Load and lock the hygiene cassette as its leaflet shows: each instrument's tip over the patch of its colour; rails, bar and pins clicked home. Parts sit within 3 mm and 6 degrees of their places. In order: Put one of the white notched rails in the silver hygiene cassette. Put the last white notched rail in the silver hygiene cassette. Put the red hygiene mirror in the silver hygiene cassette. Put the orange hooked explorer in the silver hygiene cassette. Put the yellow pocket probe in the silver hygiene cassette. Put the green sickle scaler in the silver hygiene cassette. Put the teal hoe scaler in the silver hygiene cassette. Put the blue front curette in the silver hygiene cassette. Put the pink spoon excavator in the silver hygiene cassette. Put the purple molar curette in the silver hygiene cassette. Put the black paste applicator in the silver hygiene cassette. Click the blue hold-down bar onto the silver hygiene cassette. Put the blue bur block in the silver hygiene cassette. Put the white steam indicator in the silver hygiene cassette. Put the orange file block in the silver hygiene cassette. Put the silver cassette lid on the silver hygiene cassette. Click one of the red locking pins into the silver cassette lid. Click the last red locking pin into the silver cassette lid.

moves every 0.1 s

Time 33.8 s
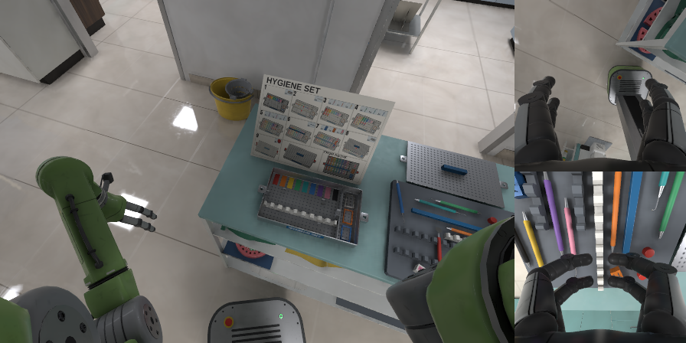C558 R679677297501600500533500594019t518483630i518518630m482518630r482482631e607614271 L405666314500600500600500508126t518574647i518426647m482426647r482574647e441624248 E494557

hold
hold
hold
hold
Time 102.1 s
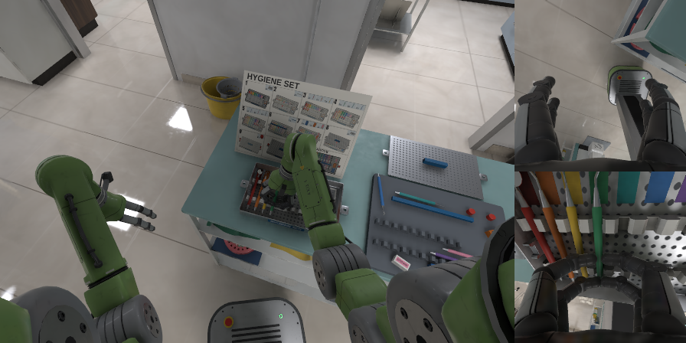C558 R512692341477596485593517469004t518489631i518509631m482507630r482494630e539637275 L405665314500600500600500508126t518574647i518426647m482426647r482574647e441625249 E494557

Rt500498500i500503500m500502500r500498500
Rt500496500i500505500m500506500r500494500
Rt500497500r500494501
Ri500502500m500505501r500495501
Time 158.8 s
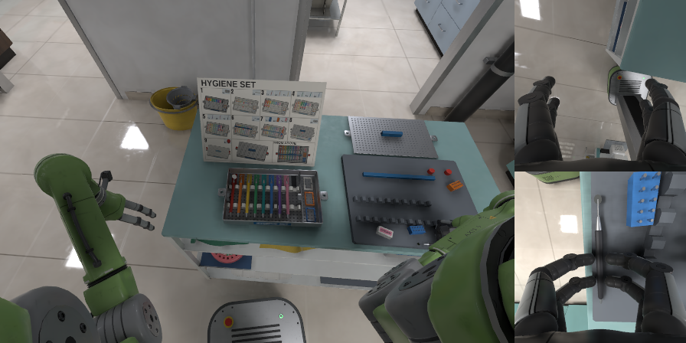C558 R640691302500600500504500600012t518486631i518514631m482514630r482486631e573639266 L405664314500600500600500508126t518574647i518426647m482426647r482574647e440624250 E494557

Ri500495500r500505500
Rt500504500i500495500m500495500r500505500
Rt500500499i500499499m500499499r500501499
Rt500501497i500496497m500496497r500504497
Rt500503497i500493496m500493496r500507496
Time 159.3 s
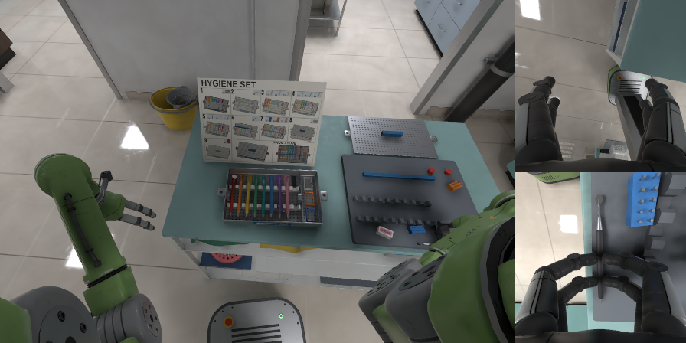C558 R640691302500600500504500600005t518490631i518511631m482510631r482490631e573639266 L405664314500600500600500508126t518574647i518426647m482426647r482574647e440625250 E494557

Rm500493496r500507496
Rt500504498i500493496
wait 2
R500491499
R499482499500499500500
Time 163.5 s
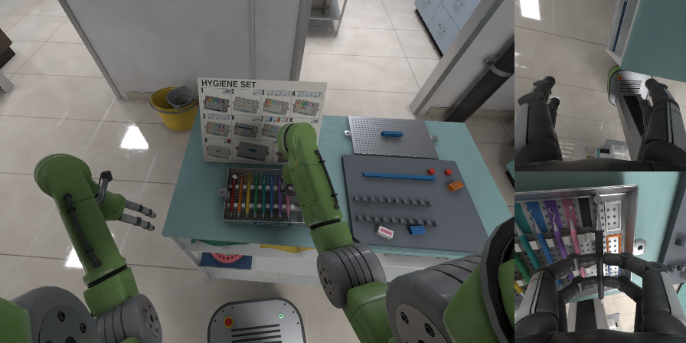C558 R531679345518598498598482489004t518490630i518510630m482510630r482490630e538624271 L405664314500600500600500508126t518574647i518426647m482426647r482574647e441625250 E494557

R495513499
R499509499
R500504499501500501500
R501502499
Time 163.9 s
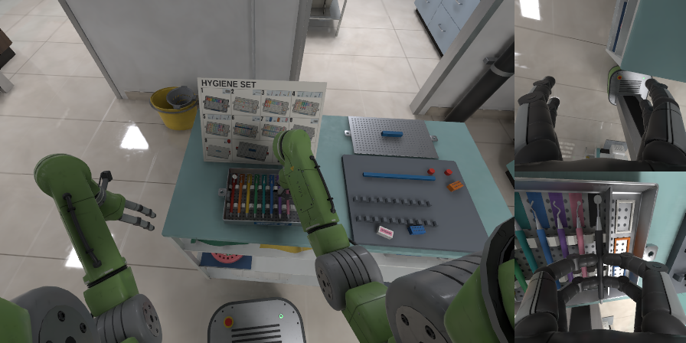C558 R530683344517598499598483494004t518490630i518510630m482510630r482490630e538626270 L405664314500600500600500508126t518574647i518426647m482426647r482574647e440624250 E494557

hold
hold
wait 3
R501500500
hold
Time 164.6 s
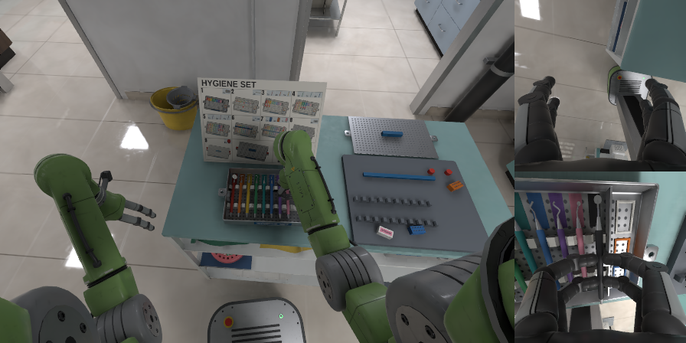C558 R530683344517599499598483494004t518490630i518510630m482510630r482490630e538626270 L405664314500600500600500508126t518574647i518426647m482426647r482574647e440624250 E494557

R501500499
hold
hold
R501503498501500500500
R501507498
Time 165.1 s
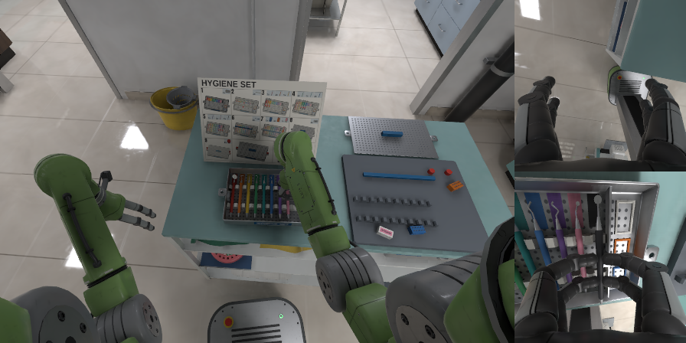C558 R530684344517599500598483494004t518490630i518510630m482510630r482490630e538626270 L405664314500600500600500508126t518574647i518426647m482426647r482574647e440624250 E494557

R500511498501500500500
R500512498
R500510499t500503499
R501507499t500502499i500495497m500494497r500506497
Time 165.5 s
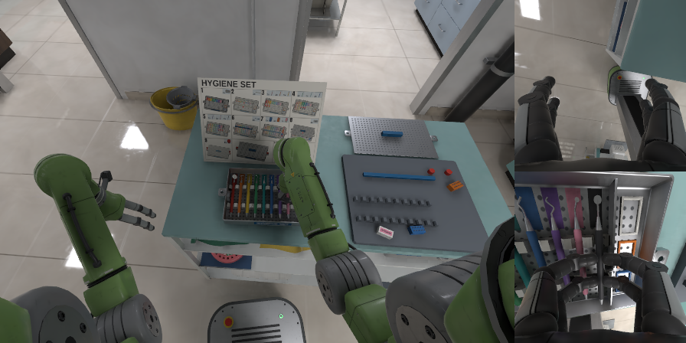C558 R530689344517599501598483494004t518490631i518510630m482510630r482490630e538628269 L405664314500600500600500508126t518574647i518426647m482426647r482574647e440624250 E494557

R501503499t500501499i500498499m500498499r500502499
Rt500499500i500501500m500501500r500499500
Ri500502500
Rt500498500i500503500m500503500r500498500
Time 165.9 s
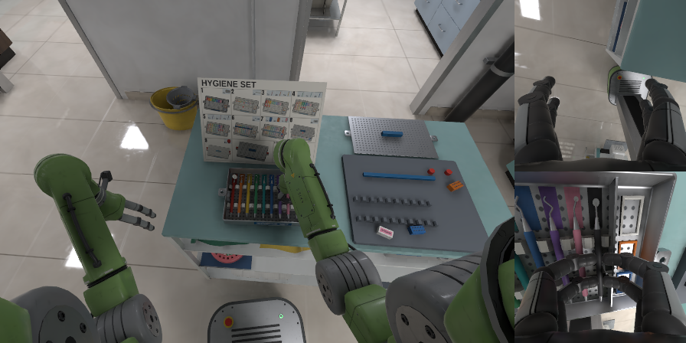C558 R530690344517599501598483494006t518489631i518511630m482511630r482489630e538628269 L405664314500600500600500508126t518574647i518426647m482426647r482574647e440624250 E494557

Rt500497500i500503500m500503500r500497500
Rm500503500r500497500
Ri500502500
hold
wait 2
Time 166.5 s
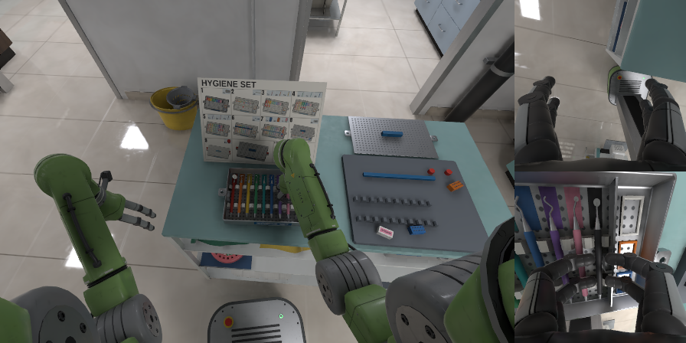C558 R530690344517599501598483494012t518486631i518514630m482514630r482486630e538628269 L405664314500600500600500508126t518574647i518426647m482426647r482574647e440624250 E494557

R500497499
R500493499
R500487499
R501482499500502500500
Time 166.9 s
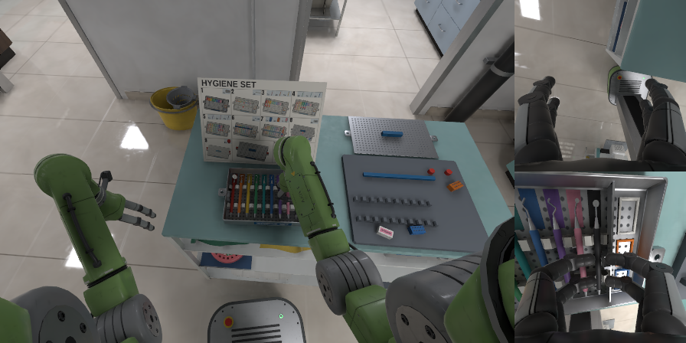C558 R530686344517599501598483494012t518486631i518514630m482514630r482486630e538628269 L405664314500600500600500508126t518574647i518426647m482426647r482574647e440624250 E494557

R505475501500508500500
R511472502500515500500t500497500i500502500m500503500r500497500
R518478504500526501500
R523489505500534501500i500502500
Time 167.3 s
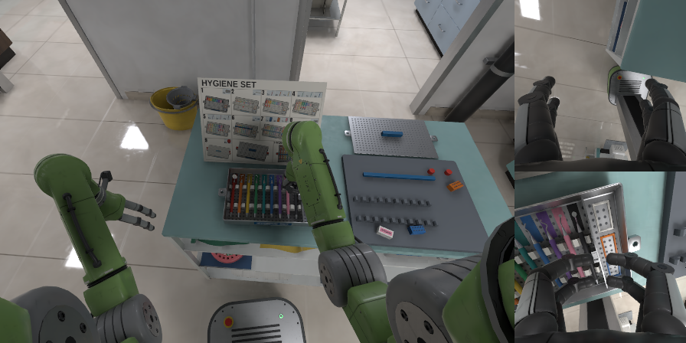C558 R536677345516599496593484467016t518484631i518516631m482516630r482484630e539624271 L405664314500600500600500508126t518574647i518426647m482426647r482574647e440625250 E494557

R526496506500538501500
R527499506500539501500
R527499506501539501500
R527499505501540501500
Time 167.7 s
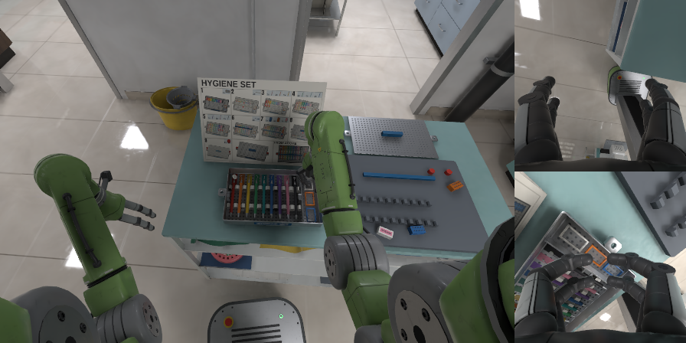C558 R546676348510599490560486421017t518483631i518517631m482517630r482483630e542624277 L405664314500600500600500508126t518574647i518426647m482426647r482574647e440624250 E494557

R527499505501540500500
R527500505501539500500
R527499505502539500500
R526499505502539500500
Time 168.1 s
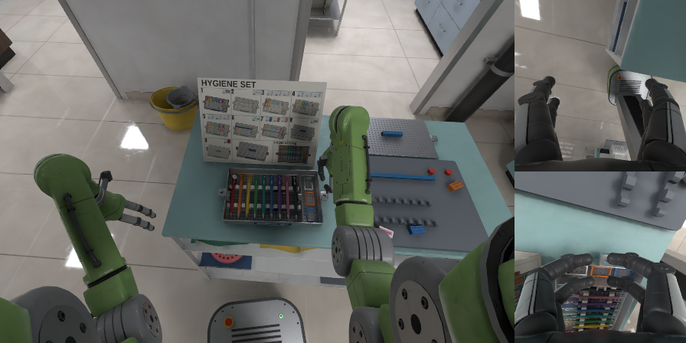C558 R557676350502599488507488401017t518483631i518517631m482517630r482483630e547625281 L405664314500600500600500508126t518574647i518426647m482426647r482574647e440624250 E494557

R526499505502539500500
R526500505502539500500
R526500505502539499500
R526499505501539499500
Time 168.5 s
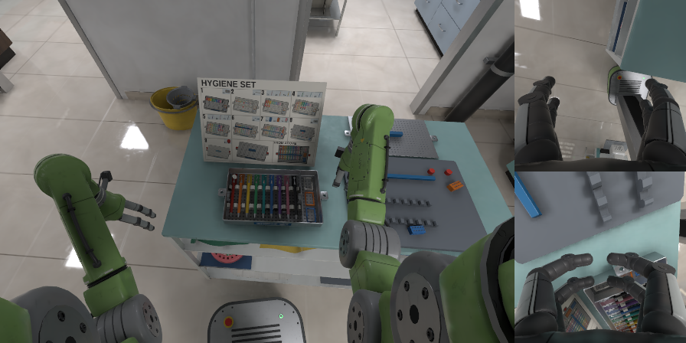C558 R568676352496599490452490413017t518483631i518517631m482517630r482483630e552627284 L405664314500600500600500508126t518574647i518426647m482426647r482574647e440624250 E494557

R526499505501539499500
R526499504501539498500
R526499504501539498500
R526499505502539498500
